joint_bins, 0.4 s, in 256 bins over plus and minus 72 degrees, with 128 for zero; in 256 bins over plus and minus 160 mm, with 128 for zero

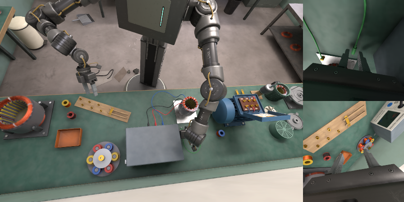R joints 62 46 -71 122 -62 -38 158, 531 -182 219, 52 34 -79, 8 90 44, 60. L joints 73 29 -125 41 -66 35 -51, 501 425 30, -35 -15 -93, 39 -92 0, 27. Torso joints 819. Base. Camera 781 205 946, -41 -6 -91, -32 94 9

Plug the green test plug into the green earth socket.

128 128 128 128 128 128 128 140 125 125 126 123 130 131 127 62 128 128 128 128
